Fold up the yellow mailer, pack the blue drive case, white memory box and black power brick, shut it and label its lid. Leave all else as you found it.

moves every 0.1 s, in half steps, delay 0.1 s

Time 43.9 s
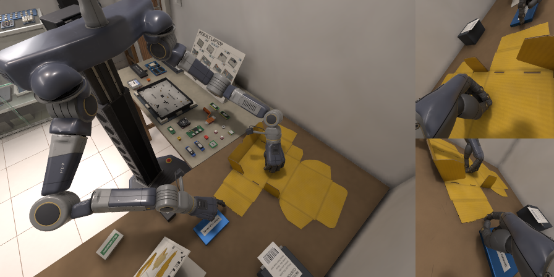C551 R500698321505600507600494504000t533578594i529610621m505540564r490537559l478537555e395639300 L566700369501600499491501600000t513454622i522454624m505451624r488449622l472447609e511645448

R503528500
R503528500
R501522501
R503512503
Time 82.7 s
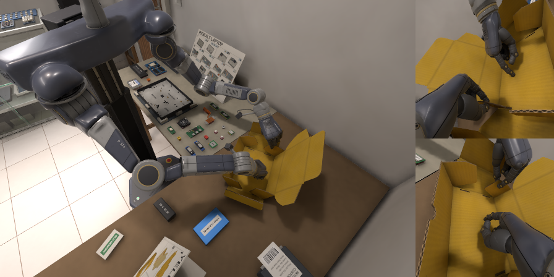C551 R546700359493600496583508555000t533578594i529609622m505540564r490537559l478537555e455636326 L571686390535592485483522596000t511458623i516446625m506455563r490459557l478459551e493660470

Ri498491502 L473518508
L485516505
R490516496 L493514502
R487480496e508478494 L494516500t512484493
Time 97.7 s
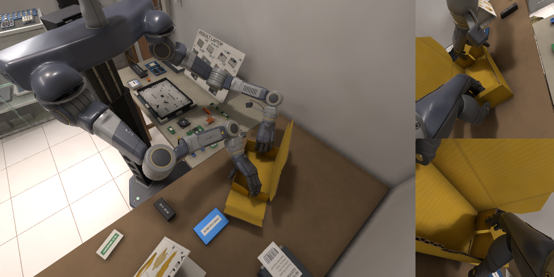C551 R535691345481589458582491444096t514486622i523607623m501611623r488603622l472602603e463629333 L559693394500600499531501595006t515459620i520438624m504437623r487436621l472436609e510646464

R486446509t501495498i498505497m502503498r500510496l501507496 Lt503483493m501506499r501504499l501502500
R485448513500498500500t501498500i499500500m501498501r500503500l500502499e502478486
R483458528510490495500t500502501m500499500e493484475
R481468542519482491500t500513504i500493503m500494502l500498501
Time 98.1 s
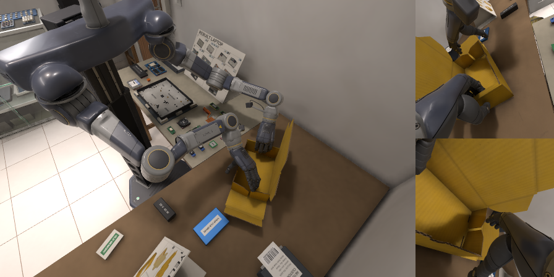C551 R532680347482589459583492445096t515483621i521609622m504609624r488609621l472606601e462625328 L559693394500600499531501595005t515458620i520439624m504437624r488436621l472436609e510646464

R480476549522476488500t500504502i500498501m500499500
R480482552522474488500t500510502i500496501m500497500
R480484555522476488500t500496499i500501500m500500501
R483484555525476488500m500500501
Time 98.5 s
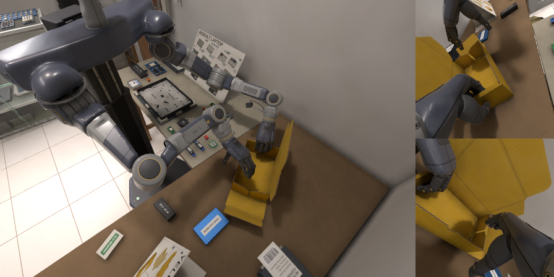C551 R528675359497596472591491460096t515493624i521604624m504605625r488606622l473601604e456628321 L559693394500600499531501595005t515458620i520439624m504437624r488437621l472436609e510646464

R487486553525476488500t500494499e473512476
R488490551522476488500
R494496554521478489500
R501500558517482491500
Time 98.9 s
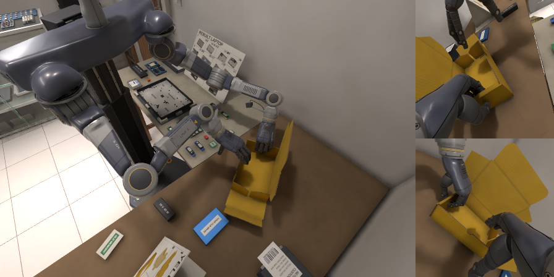C551 R525672371510599490596488475096t515487623i521606624m504606626r488606622l473601604e451632317 L559693394500600499531501595005t515458620i520439624m504437624r488437621l472436609e510646464

R510504566510490495500
R517510573504496498500e537500545
R523516573e542496555
R529516570e541496559
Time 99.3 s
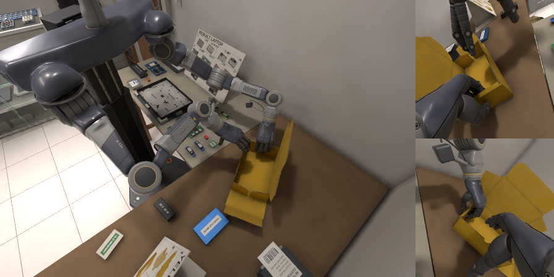C551 R528674386513599498597486481096t515488623i521606624m504606626r488606622l473601604e457632326 L559693394500600499531501595005t515458620i520439624m504438624r488437621l472436609e510646464

R527518568e537498563
R525516564e531498561
R515510540
hold
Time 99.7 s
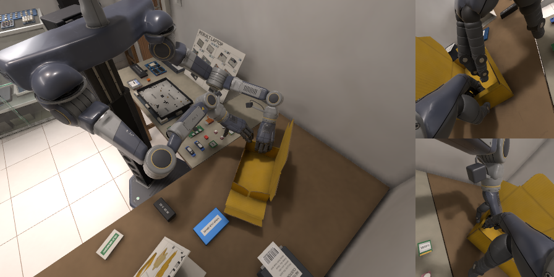C551 R534677400513599497597487481096t515488623i521606624m504606626r488606622l473601604e463632336 L559693394500600499531501595005t515458620i520439624m504438624r488437621l472436609e510646464

hold
hold
hold
hold
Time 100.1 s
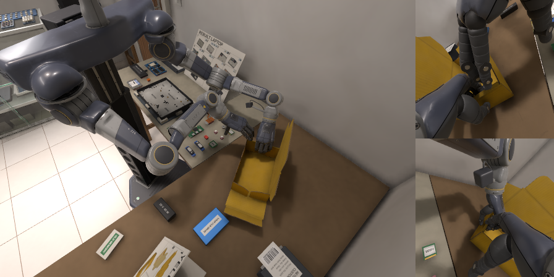C551 R534677401513599498597486481096t515488623i521606624m504606626r488606622l473601604e464632338 L559693394500600499531501595005t515458620i520439624m504438624r488437621l472436609e510646464

R500506500
R500514500
R499516501
R499516501
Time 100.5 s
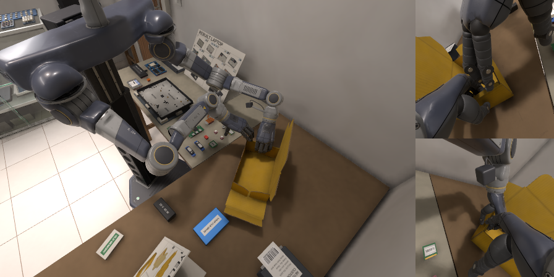C551 R534679401513599498597486481096t515488623i521606624m504606626r488606622l473601604e463633338 L559693394500600499531501595004t515458620i520439624m504438624r488437621l472436609e510646464

R500518500
R500520500
R499518499
R497524500
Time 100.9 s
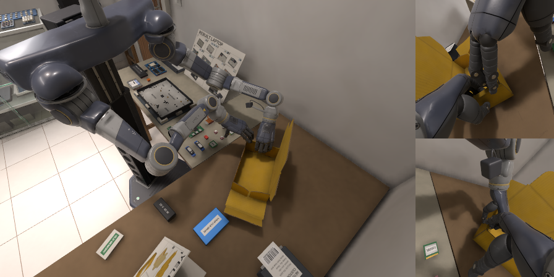C551 R534682402515599497597485481096t515488623i521606624m504606625r488606622l473601604e462634339 L559693394501600499531501595004t515458620i520440623m504438624r488437621l472436609e510646464

R499530499
R498534496m501500501
R498540496m501499502
R500544494e499506501
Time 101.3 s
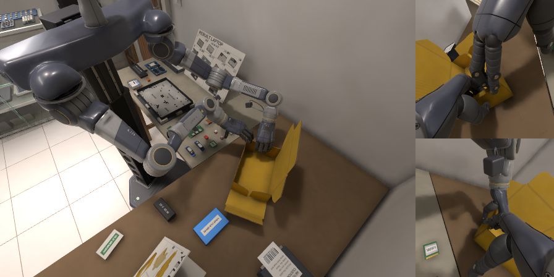C551 R534684402518598497596481482096t515488623i521606624m503608623r488606622l473601604e462636339 L559693394501600499531500595004t515458620i520439624m504438624r488437621l472436609e510646464

hold
Rm502497504
R501536496m502497505 Lt504483492i500513496m500507497l501503499
Rm502497505
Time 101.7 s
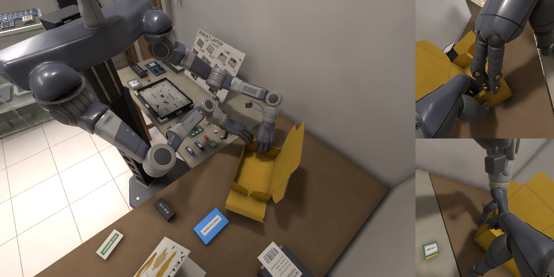C551 R534684402521598496596479481096t515488623i521606624m503608623r488606622l473601604e461636339 L559693394501600499531500595004t515458620i520439624m504438624r488437621l472436610e510646464

Rm502497505
Rm502496505
hold
Lt504485494i500511496m500505498r500503499l501501500
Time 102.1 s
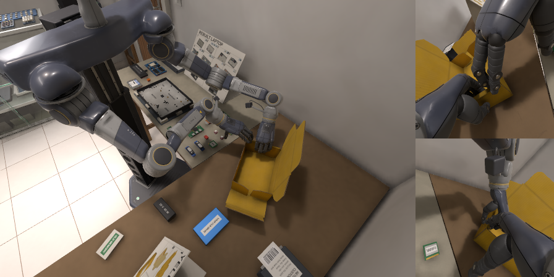C551 R534684402522598496596478481096t515488623i521606624m504608625r488606622l473601604e462636339 L559693394501600499531500595004t515458620i520440624m504438624r488437621l472437609e510646464

Rm502495504 Lt503489497i500508498m500504499r500502499
Lt503492498i500506498m500503499
Lt503494499i500505499m501502500r500501500
R501538493 Lt503495498i500504499
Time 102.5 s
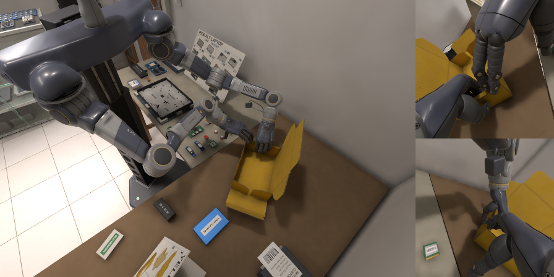C551 R535685402521598496596478482096t515488623i521606624m505613625r488606622l473601604e461636339 L559694394501600500531500595005t515460622i520440624m504438624r488437621l473437609e510646464

Rm500489503 Lt502496499i500503500m500501500r500500501
Lt502495498i500504499m500502499l499500500
Rm499483505 Lt502495499r500501500
Rm499480505 Lt501496499m500502500r500502499
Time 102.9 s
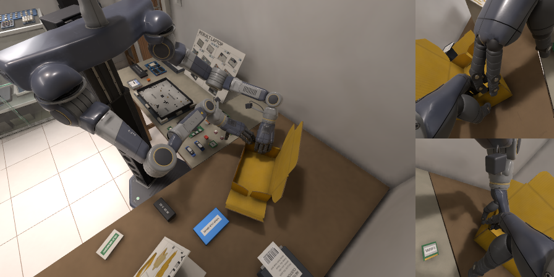C551 R535686401520598496596479482096t515488623i521606624m505619623r488606622l473601604e461636339 L559694394500600500531500595006t516460622i521439625m504438624r488437622l472436609e510647464

Rm499477505 Li500504499l500501500
Rm499475505
Rm499472505 Li500503499r500501500l501501500
R493524496m499470505 Lt501493498i500505499m500503499
R493502499m499468504 Lt502484493i500510497m500506498r500502499
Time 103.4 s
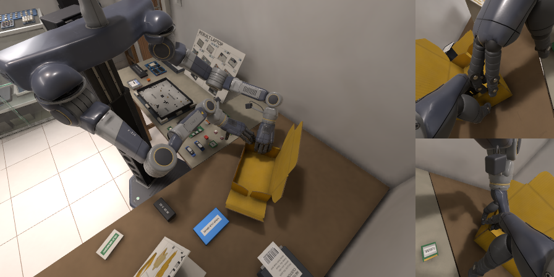C551 R535685401520598496596479482096t515488623i521606624m505618623r488606622l473601604e461636339 L559694394500600500531500595006t516460622i521439625m504438625r488437622l472437609e510647464

R491476498m499466503 Lt503477489i499515495m500508497r500504499l500502500
R479458481m500469501
R470448459e490482455
R463446442m500513500e479482440 L496504507501500499500i500515494m501508497l500502499
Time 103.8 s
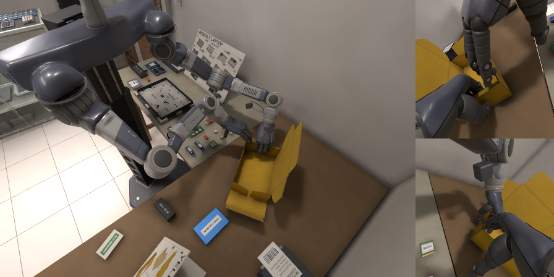C551 R532677397515599497597485481091t515488623i521606624m504583626r488606622l473602604e461633333 L559694394500600500531500595004t516458622i520440625m504439625r487438622l472437610e510647464

R453452433t500503501i500497501m500507499r500496500l500496502e466488434 L492506509500502500500t503477489
R438460438500492500500t500511501i500489501m500506499r500488500l500495503e451496426 L484504515501504501500
R423466448499482499500l500495503e440498423 L475504521501506501500
R416468453499480499500t500506500i500494500r499491500l499496502e430498425 L467504524501510501500
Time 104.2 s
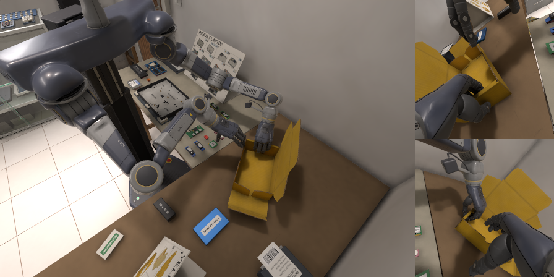C551 R519668383515599498598485488081t515497624i521596625m504591625r488596622l473596606e450632317 L557694396500600499534501594004t516458622i521439625m504439625r487439621l473439609e508648466

R416470453500480500500t500505500i500495500l500497501e422494428 L460504523501512501500
R417474451500478500500t500504501i500497501m500499500e411492429 L457504520501514501500i499517493r500503499
R418476447500478497500t500511501i500494501m500497500e398486431 L454504515501516501500
R422482440500478497500t500503500i500499500m500499500e381480437 L450504511501516501500
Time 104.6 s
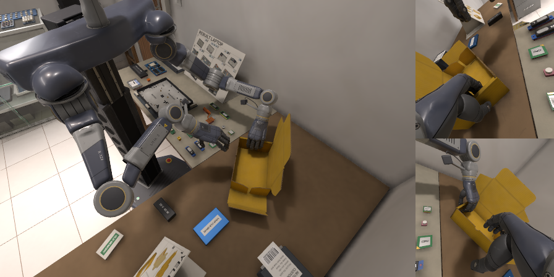C551 R501662372517599501598483503073t515503625i521592626m504590625r487593622l473590609e431630302 L549694400500600499543500590003t518458622i521438625m504441624r487442620l473439609e504651470

R429488432500480500500t500507500i500496500m500499500e367472444 L449504505501516501500
R436498425500486500500t500496499i500501499m500502500e359466458 L450504498501516501500t499478488i499518493m500504498r501501500
R444508419500490500500 L452504494500514500500
R454516414500494500500 L459504492500512500500e492506503
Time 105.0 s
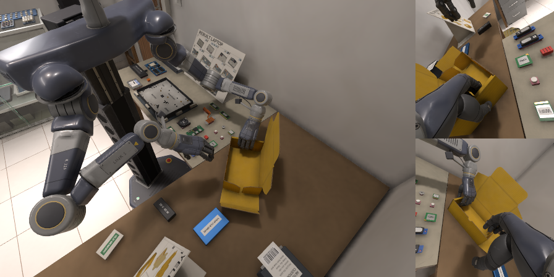C551 R487661356517598503597482515071t515504624i521590625m504591625r487593622l473590609e400623292 L539694399500600499552500586003t519458622i521439625m504442624r488443620l473439609e500654471

R461520413500494500500 L467504492501510501500
R465524411500494500500 L474504493501508501500t498477488m500502499r500501500
R466526412500494500500 L481504494
R466526412500494500500e449404505 L487504496
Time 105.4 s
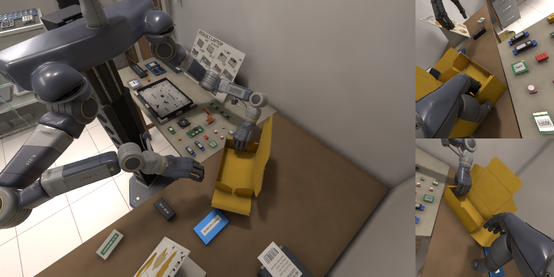C551 R480666339517598504597482519073t515502624i521591625m504591625r487593622l473590609e380614293 L535694398500600500555500583003t519458622i521438625m504442624r488444620l473439609e500654471

R466526412500494500500e470398503 L491504498e498502496
R469522415500496500500e468450511 Le501498499
R473520423500496500500e454516520
R479514449 Lt496477488r500501500
